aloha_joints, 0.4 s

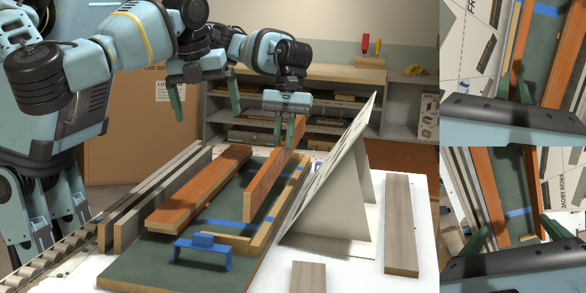R joints 75 50 -52 117 -101 96 -32, 447 -211 250, 19 23 -95, 98 0 20, 110. L joints 86 10 -75 61 -99 81 -42, 567 7 148, 0 -28 -96, -100 1 0, 15. Torso joints 500. Base. Camera 799 -1407 494, -25 94 -25, 96 27 5
[1.507, 0.166, -1.302, 1.066, -1.726, 1.410, -0.734, 0.13, 1.316, 0.865, -0.903, 2.036, -1.763, 1.669, -0.565, 1.00, 0.500, 0.000, 0.000, 0.000]

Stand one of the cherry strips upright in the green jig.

[1.486, 0.168, -1.308, 1.060, -1.733, 1.387, -0.744, 0.00, 1.315, 0.865, -0.904, 2.036, -1.764, 1.668, -0.565, 1.00, 0.500, 0.000, 0.000, 0.000]
